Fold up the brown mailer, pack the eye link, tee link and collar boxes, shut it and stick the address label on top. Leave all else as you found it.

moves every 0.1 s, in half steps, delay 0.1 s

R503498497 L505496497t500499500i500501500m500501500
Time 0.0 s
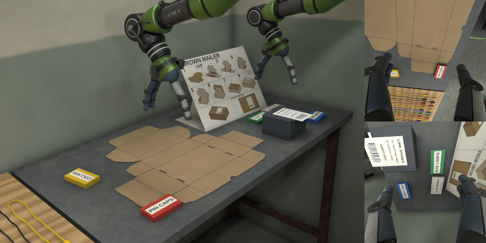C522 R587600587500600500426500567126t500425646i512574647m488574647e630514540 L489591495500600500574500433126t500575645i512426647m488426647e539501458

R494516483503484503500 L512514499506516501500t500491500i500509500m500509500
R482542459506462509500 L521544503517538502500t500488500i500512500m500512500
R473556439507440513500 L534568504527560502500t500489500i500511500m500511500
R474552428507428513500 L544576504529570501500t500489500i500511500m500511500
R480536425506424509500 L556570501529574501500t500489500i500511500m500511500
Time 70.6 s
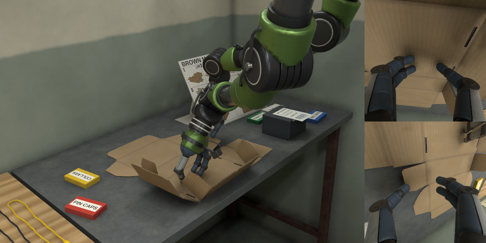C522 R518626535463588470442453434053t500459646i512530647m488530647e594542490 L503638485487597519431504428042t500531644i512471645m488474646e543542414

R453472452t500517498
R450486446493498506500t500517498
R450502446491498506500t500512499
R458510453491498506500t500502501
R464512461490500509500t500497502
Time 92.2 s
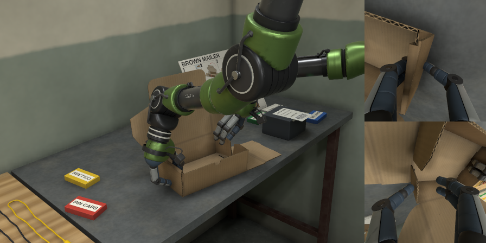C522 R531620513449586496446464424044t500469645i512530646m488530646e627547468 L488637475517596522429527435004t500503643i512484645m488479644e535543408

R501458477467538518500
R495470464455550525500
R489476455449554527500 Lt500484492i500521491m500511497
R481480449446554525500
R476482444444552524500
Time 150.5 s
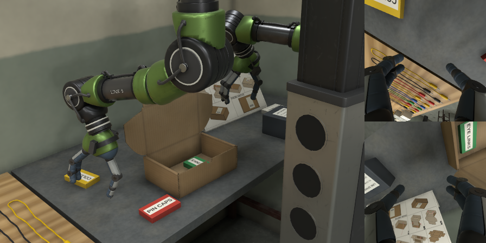C522 R550598539487599509406490468085t500448645i512551647m488551647e607540473 L435624456468595496591530470086t500552645i512449647m488449647e508540420

R613516610503546497500 L422474527518448516500
R614526606503548495500 L441474537521446511500
R616532604505550495500 L456474546522444507500
R621538598504550493500 L472478554521444501500
R622542596504550493500 L480482562522444497500
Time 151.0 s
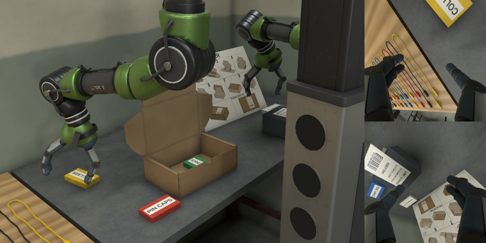C522 R574604562493599515400492502086t500448645i512551647m488551647e601540478 L422618464462593495592538513086t500552645i512449647m488449647e501540424

R625546589504550493500 L490490568522446490500
R627550584504552493500 L497496573521446487500
R631552575504552491500 L503504573522448480500
R633554566504552491500 L505512573521448476500
R637558555504550491500 L507522570520450472500
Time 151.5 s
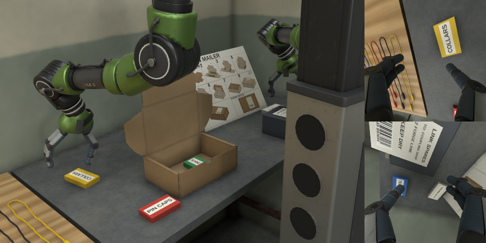C522 R601614580504598517408497538086t500448645i512551647m488551647e598539495 L421618480474597496582524553086t500552645i512449647m488449647e493539429

R638560545502548491500 L504530567518452471500
R627556531502544493500 L500536560518452471500
R609546519503538495500 L498538550514456474500
R569530506501524496500 L497528532510468481500
R535514500501512498500
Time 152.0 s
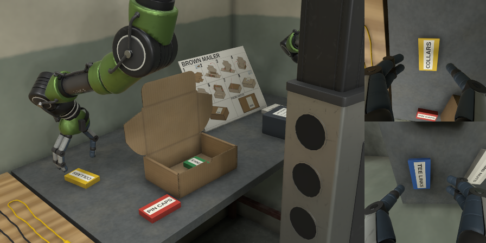C522 R627626587513598516424500564086t500448645i512551647m488551647e602534511 L422626493495600502560501580086t500552645i512449647m488449647e482536436

hold
L501500498502500500500
hold
hold
R500528500t500504500i500496500m500496500 L503528497t500495500i500504500m500504500
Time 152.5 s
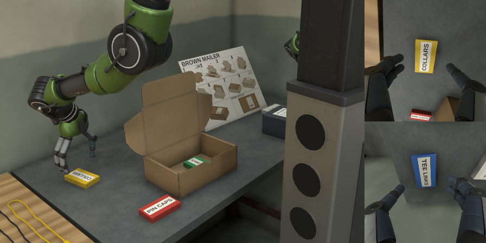C522 R627626587513598516424500565085t500448645i512551647m488551647e603534512 L422627493496600503560500580086t500552645i512449647m488449647e481535436

R500554498500502500500t500505500i500495500 L505554495m500505500
R500570498t500505500i500495500m500496500 L505570495t500495500i500504500
R499562496t500505500i500495500m500495500 L501562498t500495500i500505500m500505500
R500540498500500500500t500505500i500495500 L501542498t500495500i500505500m500505500
Rt500505500i500495500m500495500 Lt500495500i500505500m500505500
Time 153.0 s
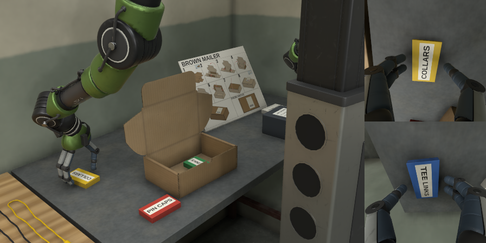C522 R627638587514598516425500566072t500455645i512544646m488545647e603529523 L422638492496600503560500580072t500545645i512455647m488456647e474532440

Rt500505500i500495500m500495500 Lt500495500i500505500m500505500
Rt500505500i500495500m500495500 Lt500495500i500505500m500505500
Rt500505500i500495500m500495500 Lt500495500i500505500m500505500
Rt500505500i500495500m500495500 Lt500495500i500505500m500505500
Rt500505500i500495500m500495500 Lt500495500i500505500m500505500
